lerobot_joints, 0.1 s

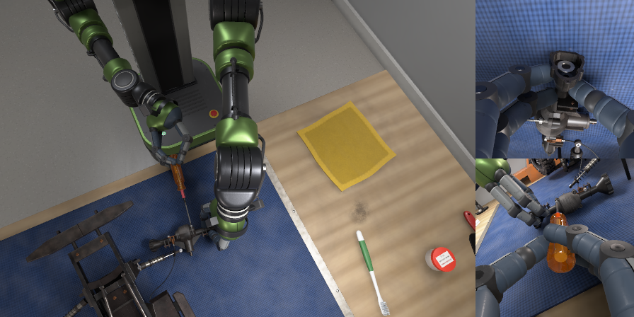R joints -9 -18 115 96 -20 18, 576 -150 58, 98 -15 -12, -18 -91 -36, 2, tips 0 -11 144, 12 0 144, -12 17 145. L joints -24 60 32 5 -56 -158, 745 -137 28, -15 -28 -95, 98 -14 -12, 9, tips 0 20 144, 12 -9 145, -12 -4 145. Torso joints 546. Camera 847 -165 722, -30 21 -93, 44 90 6
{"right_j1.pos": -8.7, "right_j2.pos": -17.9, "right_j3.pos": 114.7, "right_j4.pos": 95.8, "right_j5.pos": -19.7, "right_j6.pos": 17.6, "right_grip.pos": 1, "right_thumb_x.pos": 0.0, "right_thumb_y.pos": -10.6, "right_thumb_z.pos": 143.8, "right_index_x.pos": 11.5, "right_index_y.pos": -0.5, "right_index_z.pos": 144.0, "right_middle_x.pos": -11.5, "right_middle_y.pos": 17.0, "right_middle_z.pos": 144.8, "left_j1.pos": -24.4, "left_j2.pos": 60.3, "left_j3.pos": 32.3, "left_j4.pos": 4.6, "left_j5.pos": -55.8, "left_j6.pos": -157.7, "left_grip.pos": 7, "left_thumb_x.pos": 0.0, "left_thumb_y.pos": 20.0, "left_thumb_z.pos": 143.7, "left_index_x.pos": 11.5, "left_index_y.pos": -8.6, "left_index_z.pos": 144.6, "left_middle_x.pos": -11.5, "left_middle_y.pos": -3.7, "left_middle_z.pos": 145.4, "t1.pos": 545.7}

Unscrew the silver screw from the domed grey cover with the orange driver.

{"right_j1.pos": -8.6, "right_j2.pos": -17.6, "right_j3.pos": 114.4, "right_j4.pos": 95.3, "right_j5.pos": -19.9, "right_j6.pos": 17.6, "right_grip.pos": 0, "right_thumb_x.pos": 0.0, "right_thumb_y.pos": 8.2, "right_thumb_z.pos": 134.6, "right_index_x.pos": 11.5, "right_index_y.pos": 4.8, "right_index_z.pos": 146.2, "right_middle_x.pos": -11.5, "right_middle_y.pos": -17.6, "right_middle_z.pos": 125.2, "left_j1.pos": -24.4, "left_j2.pos": 60.4, "left_j3.pos": 31.8, "left_j4.pos": 4.6, "left_j5.pos": -55.7, "left_j6.pos": -157.9, "left_grip.pos": 0, "left_thumb_x.pos": 0.0, "left_thumb_y.pos": -13.7, "left_thumb_z.pos": 125.0, "left_index_x.pos": 11.5, "left_index_y.pos": 24.5, "left_index_z.pos": 122.4, "left_middle_x.pos": -11.5, "left_middle_y.pos": 15.6, "left_middle_z.pos": 135.1, "t1.pos": 545.6}
